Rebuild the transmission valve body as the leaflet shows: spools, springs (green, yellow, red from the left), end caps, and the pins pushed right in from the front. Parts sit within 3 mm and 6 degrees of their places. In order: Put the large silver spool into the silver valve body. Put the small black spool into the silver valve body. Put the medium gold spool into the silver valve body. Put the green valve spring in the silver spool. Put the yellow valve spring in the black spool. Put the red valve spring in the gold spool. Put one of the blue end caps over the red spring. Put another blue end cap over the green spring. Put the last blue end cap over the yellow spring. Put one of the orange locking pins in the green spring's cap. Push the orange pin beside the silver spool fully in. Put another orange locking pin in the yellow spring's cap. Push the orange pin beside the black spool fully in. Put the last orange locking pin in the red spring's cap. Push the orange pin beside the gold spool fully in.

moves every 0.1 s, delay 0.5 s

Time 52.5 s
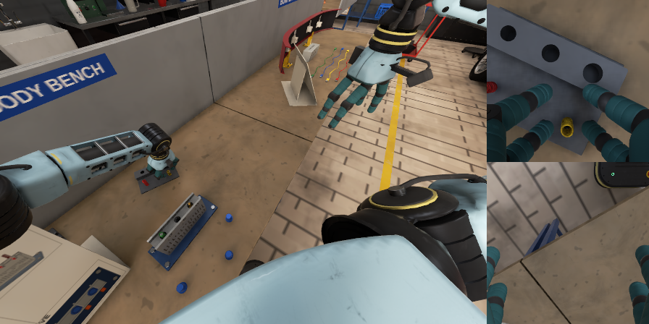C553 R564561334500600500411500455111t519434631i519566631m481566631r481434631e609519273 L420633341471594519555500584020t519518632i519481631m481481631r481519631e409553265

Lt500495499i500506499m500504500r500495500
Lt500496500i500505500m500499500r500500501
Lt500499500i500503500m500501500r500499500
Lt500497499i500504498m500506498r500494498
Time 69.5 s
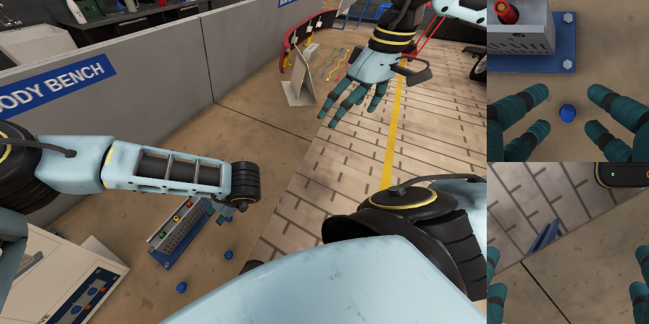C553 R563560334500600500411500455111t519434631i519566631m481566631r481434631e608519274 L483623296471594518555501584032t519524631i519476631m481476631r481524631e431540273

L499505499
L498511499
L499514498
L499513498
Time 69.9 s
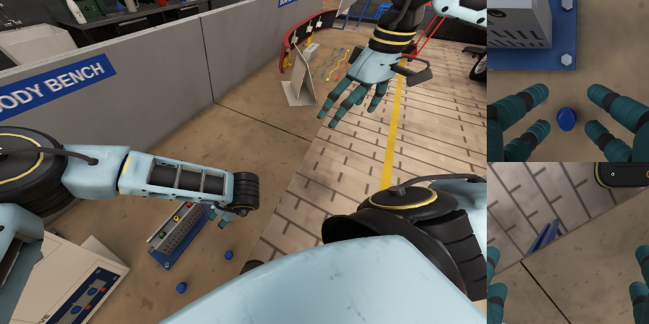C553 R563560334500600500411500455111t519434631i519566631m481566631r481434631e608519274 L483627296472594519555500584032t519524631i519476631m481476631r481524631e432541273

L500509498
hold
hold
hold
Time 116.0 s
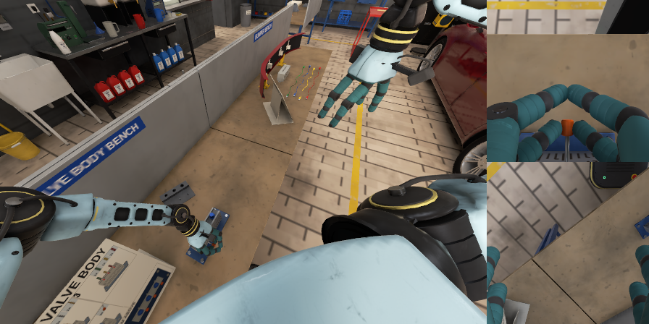C553 R564560334500600500411500455111t519434631i519566631m481566631r481434631e609520274 L472670279547585477456500410000t519506630i519493630m481487631r481512630e408562264

L496499501
hold
hold
hold
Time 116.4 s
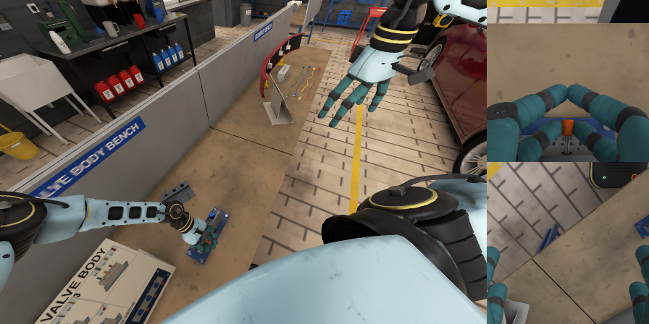C553 R564560334500600500411500455111t519434631i519566631m481566631r481434631e609520274 L467670281547585477456500410000t519506630i519493630m481487631r481512630e406563262

hold
L500500498t500502500i500500499m500502499r500499499
Lt500508501i500493501m500497500r500504500
Lt500512501i500489501m500494500r500507501
Li500489501m500494501r500507501
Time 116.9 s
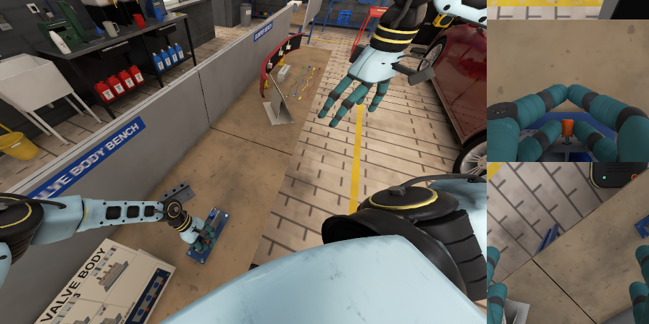C553 R564560334500600500411500455111t519434631i519566631m481566631r481434631e609520274 L466670282547585477456500410000t519506630i519493630m481487631r481512630e405563262

Lm500495500
Lt500503500m500498500r500502500
hold
hold
hold
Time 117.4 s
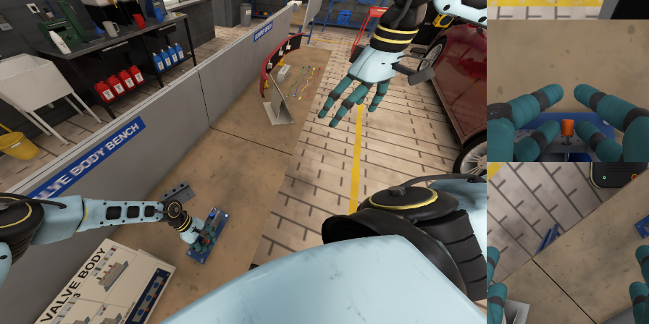C553 R564560334500600500411500455111t519434631i519566631m481566631r481434631e609520274 L466670281547585477456500410016t519516631i519485631m481483631r481517631e405563262

L507500496
L513501491
L512501485
L505500481
L496499484
L491500491
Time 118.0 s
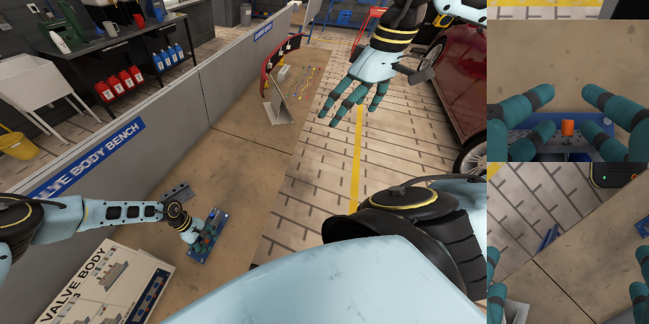C553 R564560334500600500411500455111t519434631i519566631m481566631r481434631e609520274 L466670281547585477456500410022t519519631i519481631m481481631r481519631e406563262

L489500498
L491500501
L494499501
L497499500
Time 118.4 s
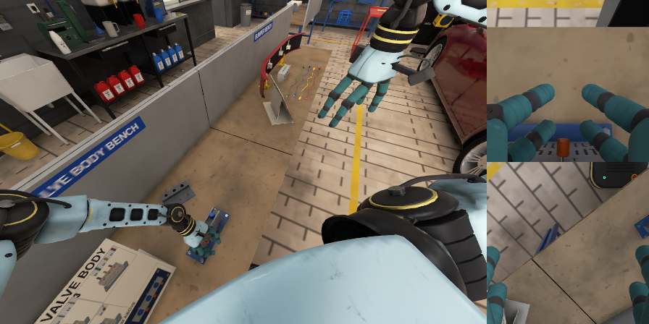C553 R564560334500600500411500455111t519434631i519566631m481566631r481434631e609520273 L469671277547585477456500410022t519519631i519481631m481481631r481519631e406562263

hold
hold
hold
L503490497500505500500
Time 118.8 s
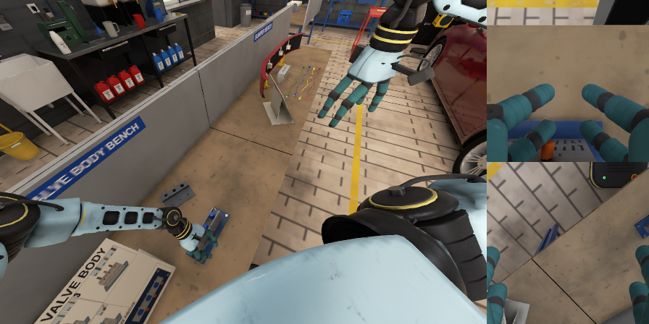C553 R564560334500600500411500455111t519434631i519566631m481566631r481434631e609520274 L466671276547585477456500410022t519519631i519481631m481481631r481519631e405562262

L505480495501511501500
L498472498501522501500
L486470502502531502500
L471475509502538502500
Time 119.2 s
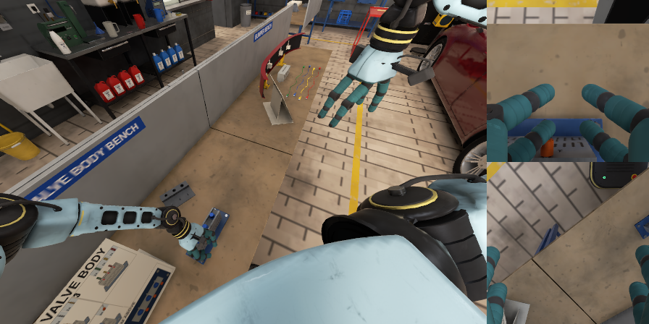C553 R564560334500600500411500455111t519434631i519566631m481566631r481434631e608520274 L466670276547585477456500410022t519519631i519481631m481481631r481519631e404562261

L458482515502541502500e500496500
L449491519502541502500e495511496
L443498521503541502500e492521493
L440504522503541502500e493527492
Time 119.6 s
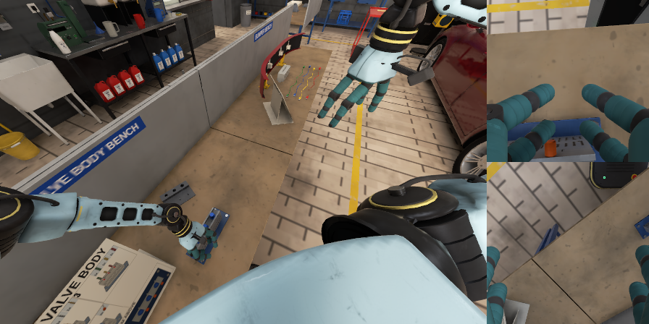C553 R564560334500600500411500455111t519434631i519566631m481566631r481434631e609520274 L466664276542586471443501418022t519519631i519481631m481481631r481519631e406555263

L439508522503541502500e496529493
L438511521504541502500e498525494
L438513520504541501500
L437513518505542500500e498513495
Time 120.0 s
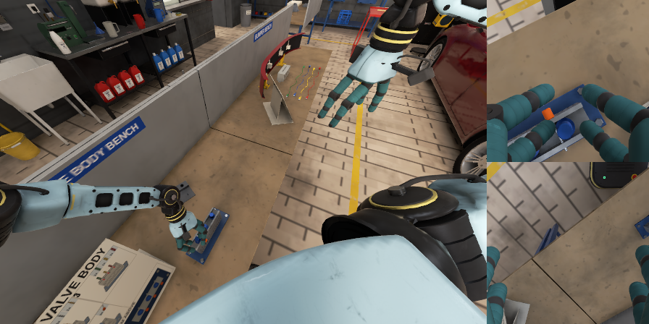C553 R564560334500600500411500455111t519434631i519566631m481566631r481434631e609520274 L452658281524588458412502453022t519519631i519481631m481481631r481519631e404556262

L437514516505542500500e495511493
L436514511506542499500
L435514507506541498500e483506483
L435513500506541497500e477504477
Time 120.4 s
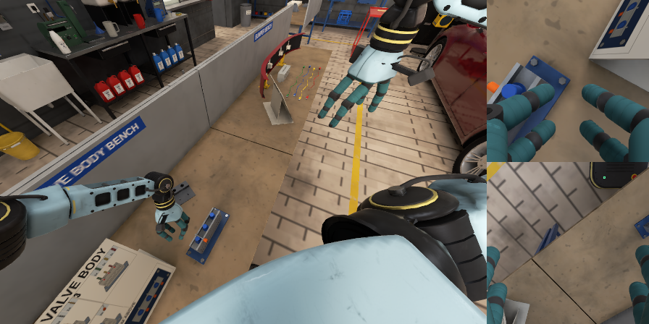C553 R564560334500600500410500455111t519434631i519566631m481566631r481434631e609520273 L432661289503590456400502498022t519519631i519481631m481481631r481519631e403564260

L435512495507541496500
L437512487507541495500e468500464
L439511481506541494500e467500457
L442512473505541493500
